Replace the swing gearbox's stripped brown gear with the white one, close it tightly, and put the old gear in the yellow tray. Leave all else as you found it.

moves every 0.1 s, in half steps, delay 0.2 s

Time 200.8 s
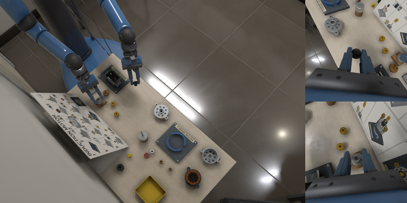C568 R404827383538572442416500445031e322770467 L453813399508570429401500489023e411758510

R500498500500500498469
hold
hold
hold
hold
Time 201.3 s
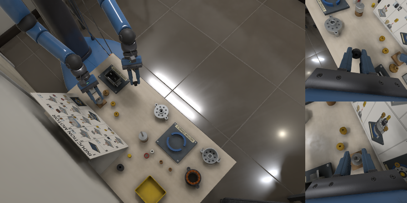C568 R404827383539571442416501445031e321770468 L453813399508569429401500489023e411758510

hold
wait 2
R500498500
R500490500
R500480500
R500472500
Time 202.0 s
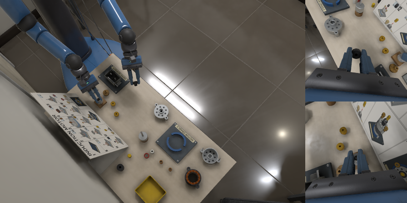C568 R404827383539571442416501445013e321770468 L453813399508570429401500489023e411758510

R501464504
R508452515500498502500
R517444529500494502500
R531462552500490500500
R545486573500486498500
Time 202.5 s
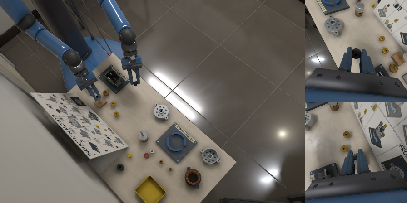C568 R406816385539572442417500444013e320770469 L453813399508570429401500489023e411758510

R552496584500484500500
R554500585500484500500
R551508580500486500500
R544518571500486500500
R528530547502490500500
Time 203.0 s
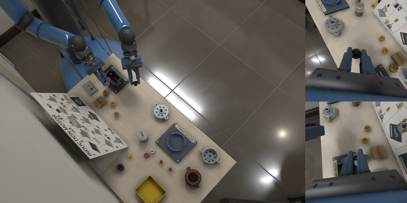C568 R420814408547571448426500433013e319770470 L453813399508570429401500489023e411758510

R512538522
R504526507500498498500
hold
hold
hold
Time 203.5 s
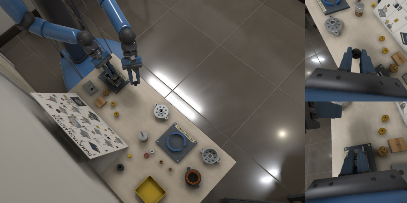C568 R424821415550571450429500429013e319770470 L453813399508570429401500489023e411758510

hold
R500502500
R498506500
R498508500
R500508500
R500508500
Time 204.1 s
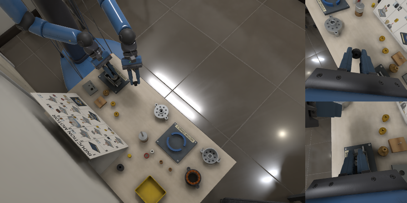C568 R424822415550571450429500429013e319770470 L453813399508570429401500489023e411758510

R500510500
R500510500
R500508500
R500508500
R500510500
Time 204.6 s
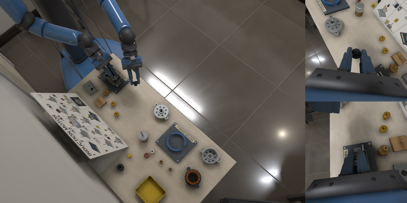C568 R424824415550571450429500429013e320770470 L453813399508570429401500489023e411758510

R500510500
R500508500
R500504500
hold
hold
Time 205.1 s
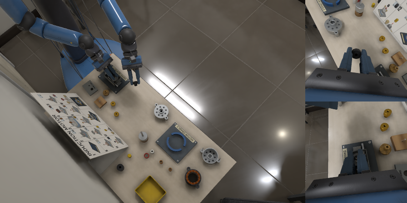C568 R424827415550571450429500429013e320770470 L453813399508570429401500489023e411758510

R500500500500500500510
hold
hold
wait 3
R498490500
R498474500
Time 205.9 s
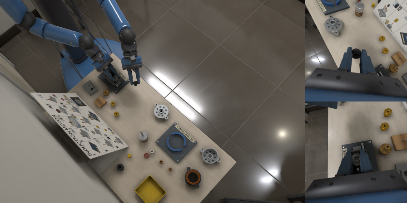C568 R424827415550571450429500429023e320770470 L453813399508570429401500489023e411758510

R489460499500500500540
R471452493500502502540
R447464484500504502540
R422488476502506501540
R405506472503508503540
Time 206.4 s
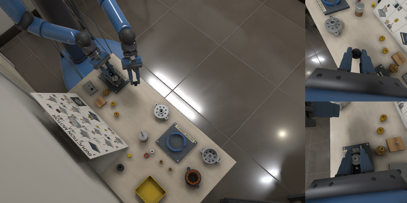C568 R419818413549571450429500430024e315770472 L453813399508569429401500489023e411758510

R403508473503510503527
R409518475502508501500
R420538477500506502500
R444552483500506502500
R473556492
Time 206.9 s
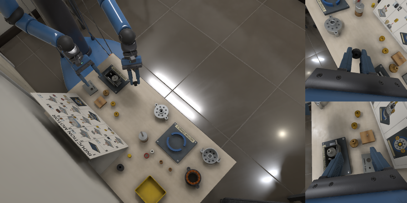C568 R394821406544574449424501435072e302768482 L453813399508569429401500489023e411758510

R493542498
R500518500
hold
hold
R498498500
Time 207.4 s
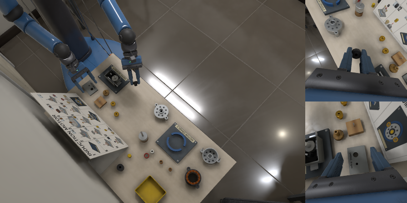C568 R389831404542574448423500437072e303768482 L453813399508570429401500489023e411758510

R498504500
R500514500
R500520500
R500520500
R500512500
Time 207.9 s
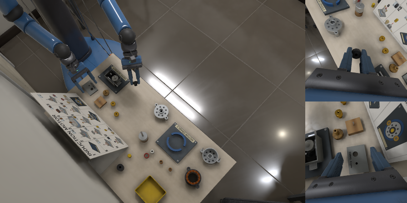C568 R389833404542574448423500437072e303768482 L453813399508570429401500489023e411758510

hold
hold
R500500500500500500468
R500500500
hold
hold
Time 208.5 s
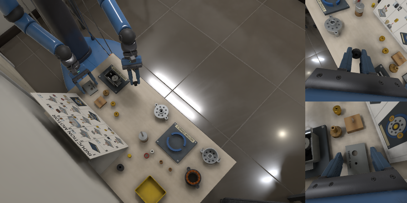C568 R389835404542574448423500437066e303768482 L453813399508569429401500489023e411758510

hold
hold
R500496500
R500486500
R500470500
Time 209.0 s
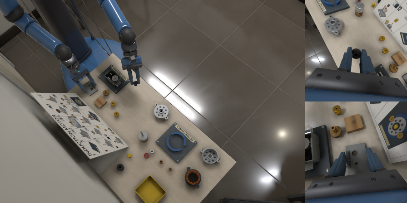C568 R389835404542574448423500437053e303768482 L453813399508570429401500489023e411758510

R500442500
R505420503
R532422513500496500500
R562438524500494500500
R584466531500494500500
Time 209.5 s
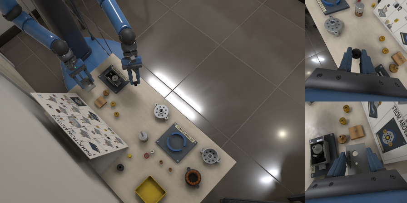C568 R392819406543574449423500436053e302768482 L453813399508569429401500489023e411758510

R597490536500492500500
R600504537500490500500
R591510535500490500500
R560526524
R528540514502496500500
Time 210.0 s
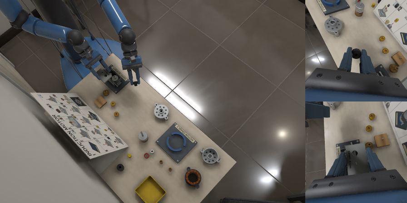C568 R417816415546574451428499430053e315770472 L453813398508570429401500489023e411758510

R507528504
hold
hold
R500500500
hold
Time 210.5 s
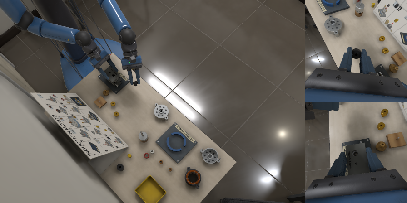C568 R421822417547575453429500429053e318770471 L453813399508570429401500489023e411758510

R500502500
R500506500
R500508500
R500510500
R500510502
R500510502
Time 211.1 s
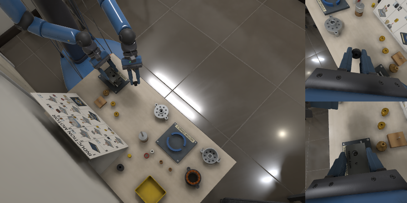C568 R421824417547575453429500429053e318770470 L453813399508570429401500489023e411758510

R500510500
R500510500
R498508500
R498508500
hold
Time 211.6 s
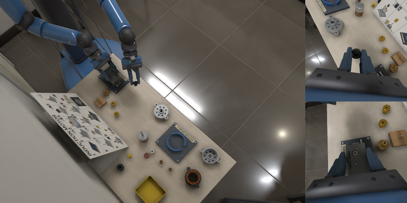C568 R421826417547574453429500429053e319770470 L453813399508569429401500489023e411758510

hold
R498508500 L502500500
hold
hold
R500492500
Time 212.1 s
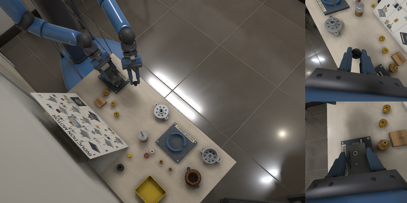C568 R421826417547574453429500429053e319770470 L453813399508569429401500489023e411758510

R498482500
R500476500
R500476500
hold
R500496500
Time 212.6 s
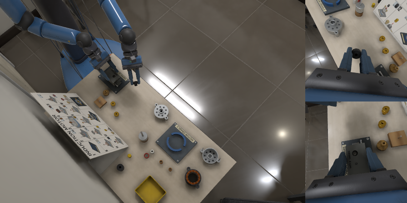C568 R421823417547575453429500429053e318770470 L453813399508570429401500489023e412758510

hold
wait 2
R500502500
R500504500
R500508500
R500510502
